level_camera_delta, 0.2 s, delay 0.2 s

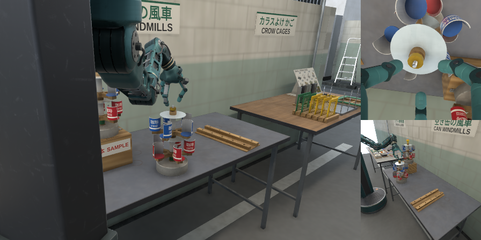R -38 292 1150, -3 98 22, -98 1 -20, 60, tips 0 -39 152, 33 19 152, -33 19 152. Base. Camera 643, 1 32 95, 100 -2 0

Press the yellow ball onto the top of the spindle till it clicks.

R410500446487478491501t500500500i500500500m500500500 B500500500
